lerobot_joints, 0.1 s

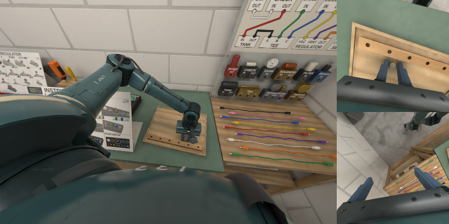R joints 17 120 0 99 122 -102 8, 313 -475 438, 0 0 -100, 0 100 0, 110. L joints 84 30 -117 100 79 -62 97, 414 124 27, 0 1 -100, -38 93 1, 23. Torso joints 493. Base. Head 31 47. Camera 98 41 570, 58 35 -73, 52 -86 0
{"right_j1.pos": 17.4, "right_j2.pos": 120.1, "right_j3.pos": -0.5, "right_j4.pos": 99.1, "right_j5.pos": 122.0, "right_j6.pos": -102.2, "right_j7.pos": 7.8, "right_grip.pos": 100, "left_j1.pos": 84.5, "left_j2.pos": 29.9, "left_j3.pos": -117.4, "left_j4.pos": 100.3, "left_j5.pos": 78.7, "left_j6.pos": -62.1, "left_j7.pos": 96.6, "left_grip.pos": 21, "t1.pos": 493.1, "forward.pos": 0.0, "left.pos": 0.0, "turn_left.pos": 0.0, "pan.pos": 31.0, "tilt.pos": 47.1}

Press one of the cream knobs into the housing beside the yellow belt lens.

{"right_j1.pos": 17.4, "right_j2.pos": 120.1, "right_j3.pos": -0.5, "right_j4.pos": 99.1, "right_j5.pos": 122.0, "right_j6.pos": -102.2, "right_j7.pos": 7.8, "right_grip.pos": 100, "left_j1.pos": 84.5, "left_j2.pos": 29.9, "left_j3.pos": -117.4, "left_j4.pos": 100.3, "left_j5.pos": 78.7, "left_j6.pos": -62.1, "left_j7.pos": 96.6, "left_grip.pos": 0, "t1.pos": 493.1, "forward.pos": 0.0, "left.pos": 0.0, "turn_left.pos": 0.0, "pan.pos": 30.9, "tilt.pos": 47.0}
